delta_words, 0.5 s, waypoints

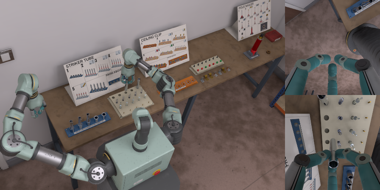R 69 1510 1317, 0 100 0, 3 0 -100, 12, tips 0 -12 146, 13 7 146, -13 7 147. L -389 1298 872, 0 100 0, 85 0 52, 9, tips 0 13 147, 11 -6 146, -11 -6 147. Base. Camera 1687, 9 78 62, 99 -11 0

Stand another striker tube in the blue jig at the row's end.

R left 88 down 3 near 105 tipaway 0 close 12t500513494i484492491m516491491 L right 0 tipaway 0 open 1t500500500i500500500m500500500 B500500500
